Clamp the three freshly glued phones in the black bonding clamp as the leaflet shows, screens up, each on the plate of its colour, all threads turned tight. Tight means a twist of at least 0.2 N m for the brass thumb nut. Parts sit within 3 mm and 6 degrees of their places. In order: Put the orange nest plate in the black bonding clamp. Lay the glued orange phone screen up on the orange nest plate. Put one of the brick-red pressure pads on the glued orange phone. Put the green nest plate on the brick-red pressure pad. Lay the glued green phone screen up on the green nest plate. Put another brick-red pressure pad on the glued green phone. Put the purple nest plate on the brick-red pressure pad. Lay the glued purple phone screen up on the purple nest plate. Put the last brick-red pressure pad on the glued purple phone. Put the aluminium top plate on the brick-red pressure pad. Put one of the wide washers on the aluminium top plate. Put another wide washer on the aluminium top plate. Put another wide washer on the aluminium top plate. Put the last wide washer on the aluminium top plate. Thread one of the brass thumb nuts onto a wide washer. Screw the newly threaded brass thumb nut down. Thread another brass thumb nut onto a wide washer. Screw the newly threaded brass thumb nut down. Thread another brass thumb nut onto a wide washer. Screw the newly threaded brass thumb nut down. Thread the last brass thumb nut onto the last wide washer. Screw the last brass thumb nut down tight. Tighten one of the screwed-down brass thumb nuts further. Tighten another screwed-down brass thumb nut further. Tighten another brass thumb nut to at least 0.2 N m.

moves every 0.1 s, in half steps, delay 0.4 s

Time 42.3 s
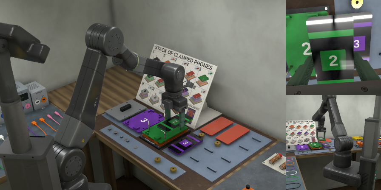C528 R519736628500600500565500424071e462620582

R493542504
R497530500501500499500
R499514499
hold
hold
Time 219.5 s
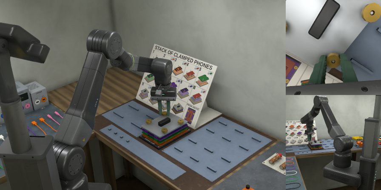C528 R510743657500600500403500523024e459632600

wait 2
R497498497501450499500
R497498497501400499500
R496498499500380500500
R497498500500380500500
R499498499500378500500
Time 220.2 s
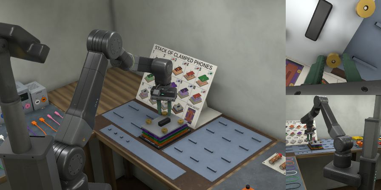C528 R510743657500600500401500515033e459632600

R499498499500378500500
R499498499500380500500
R499498499500380500500
R499498499500378500500
R499498499500378500500
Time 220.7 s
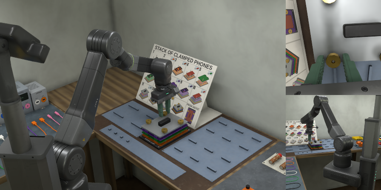C528 R510743657500600500443500418033e459631600

R497498497500380500500
R497498497500380500500
R499498499501378499500
R499498499501378499500
R499498499500380500500
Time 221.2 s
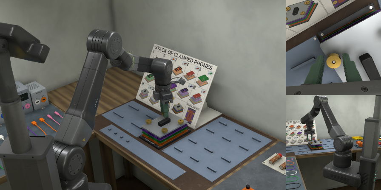C528 R510743657500600500549500413033e459632600

R499498499499380499500
R499498499499380499500
R496498499500378500500
R496498499500378500500
R499498499500380500500
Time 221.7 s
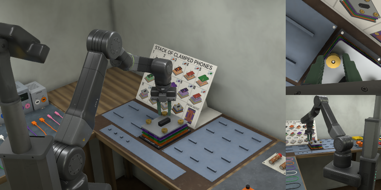C528 R511743657500600500600500507033e459632600

R499498499500380500500
R499498499500378500500
R499498499500378500500
R499498499500380500500
R497498497501380499500
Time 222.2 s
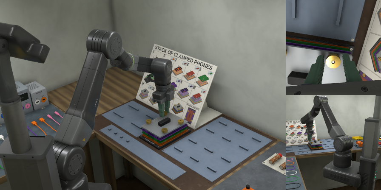C528 R510743657500600500548500588033e459632600

R497498497501388499467
R499498499500428500500
hold
R499498499500496500500
hold
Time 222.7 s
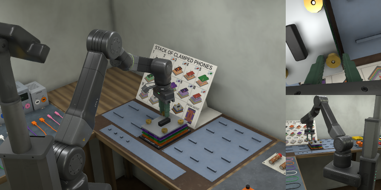C528 R510743657501600500435500576033e459631600

hold
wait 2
R497498497500544500500
R497498497500586500500
R499498499500602500500
R499498499500604500500
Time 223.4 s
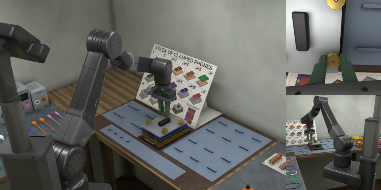C528 R510743657500600500426500567024e459632600

R499498499500606500500
R499498499500606500500
R499498499500604500500
R499498499501604499500
R499498499500606500500
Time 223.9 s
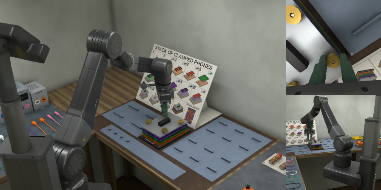C528 R510743657500600500505500600023e459632600

R499498499500606500500
R499498499500604500500
R499498499500600500500
R499498499500584500500
R499498499500564500500
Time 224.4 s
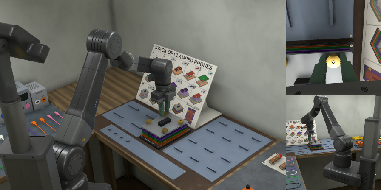C528 R510743657500600500585500552023e459632600

R499498499500552500500
R499498499500546500500
R499498499501530499500
hold
hold
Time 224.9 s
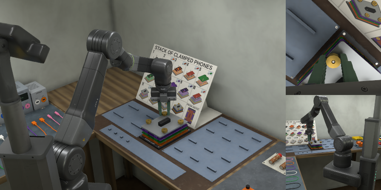C528 R510743657500600500600500491025e459632600

R499498499500518500500
R499498499500538500500
R499498499500548500500
R499498499500548500500
R499498499500532500500
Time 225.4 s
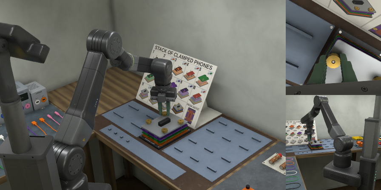C528 R510743657500600500596500472023e459631600

hold
hold
R497498497500502500515
hold
hold
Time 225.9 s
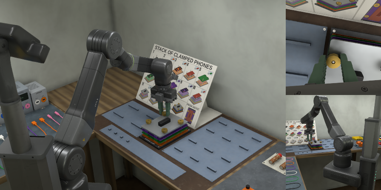C528 R510743657500600500582500443024e459632600

hold
R499496499
R497486500
R499474499500494500500
R502466493500456500500
R507464487500414500500
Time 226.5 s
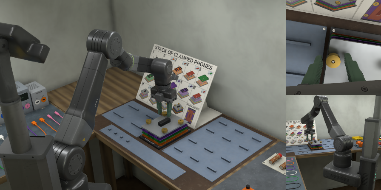C528 R510743657500600500582500443039e459631600

R517474478500394500500
R529488464500390500500
R540498450500390500500
R545498443501390499500
R545498443501390499500
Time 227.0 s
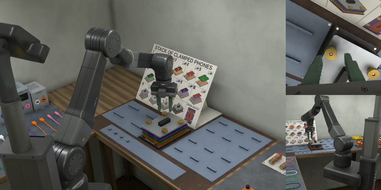C528 R512736655500600500598500481039e458629598

R540500450499390499500
R532506461499390499500
R520514472500390500500
R509522483500390500500
R502528493500390500500
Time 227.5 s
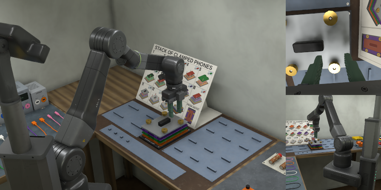C528 R523735642500600501568500574039e463627591

R499524499501390499500
R499516499501398499477
R499506499500436500500
R499500499500476500500
hold
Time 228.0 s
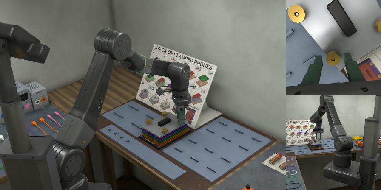C528 R527741637500600500473500596039e467628590

hold
hold
R497498497500500500492
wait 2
R499498499500550500500
R499498499500600500500
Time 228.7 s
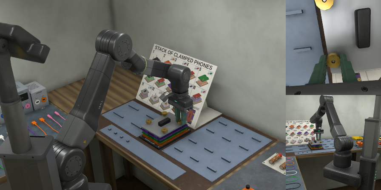C528 R527743637500600500438500578023e468629591

R499498499500620500500
R497498500500620500500
R497498500500622500500
R497498500500622500500
R497498500500620500500
R497498500500620500500
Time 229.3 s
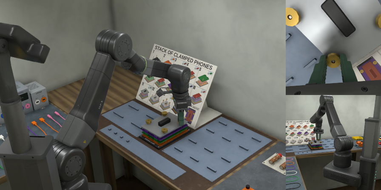C528 R527743637500600500502500600023e468629591

R497498500500622500500
R497498500500622500500
R497498500500620500500
R497498500500620500500
R499498501500622500500
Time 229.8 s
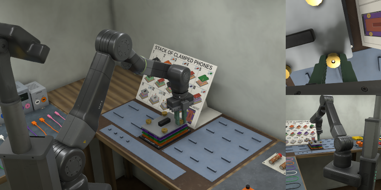C528 R527743637500600500595500531023e468629591

R499498501500622500500
R500498500500620500500
R500498500500620500500
R500498500500622500500
R500498500500622500500
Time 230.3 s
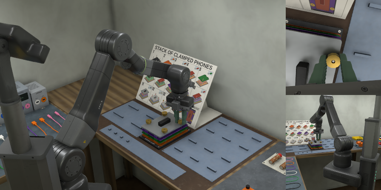C528 R527743637500600500569500428023e468629591

R500498500501622499500
R499498499501622499500
R499498499501622499500
R499498499501620499500
R499498499500620500500
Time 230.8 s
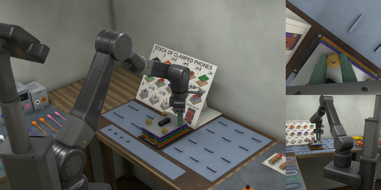C528 R527743637500600500476500403023e468630591

R499498499500622500500
R499498499500622500500
R499498499500614500510
R499498499500572500500
hold
